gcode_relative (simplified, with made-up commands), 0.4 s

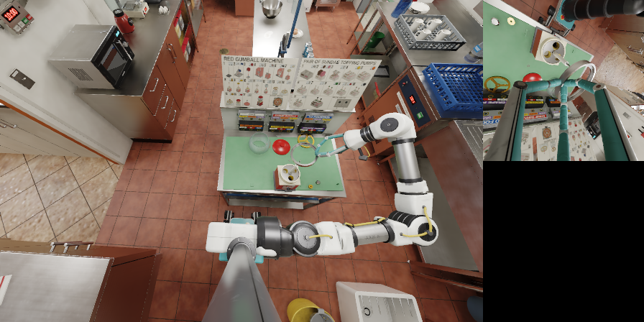R 406 -359 1317, 4 49 -87, 7 87 50, 3, tips 0 -12 199, 6 3 200, -3 3 200. Base. Camera 33 -10 2026, 40 3 -92, 6 -100 -1

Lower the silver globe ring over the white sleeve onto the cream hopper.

G91 G1 X-7.7 Y7.0 Z-76.6 A0.0 B0.4 C2.5 S0.0
